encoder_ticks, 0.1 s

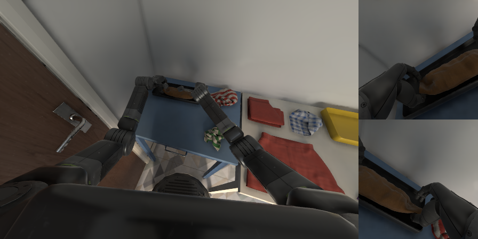R joints 42 3 -41 70 -9 -62 54, 646 -51 809, 27 4 -96, 95 -17 26, 37, tips 15 21 125, 24 73 125, 6 73 125, -10 40 66, -22 39 60. L joints 41 6 -10 63 20 -49 -5, 686 166 809, 24 -13 -96, -95 17 -26, 37, tips 14 -21 124, 24 -73 126, 6 -73 125, -10 -40 66, -21 -39 59. Torso joints 296. Base. Head 5 55. Camera 83 7 1373, 54 5 -84, 9 -100 0
2530,2088,1586,2848,1945,1345,2668,37,15,21,125,24,73,125,6,73,125,-10,40,66,-22,39,60,2516,2116,1929,2763,2273,1493,1992,37,14,-21,124,24,-73,126,6,-73,125,-10,-40,66,-21,-39,59,296,0,0,2048,2105,2672

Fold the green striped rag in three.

2526,2094,1585,2863,1940,1338,2667,40,15,19,125,24,75,125,6,75,125,-10,40,66,-21,39,60,2519,2136,1903,2770,2291,1494,2017,40,15,-19,124,24,-75,126,6,-75,125,-10,-40,66,-21,-39,60,295,0,0,2048,2105,2672
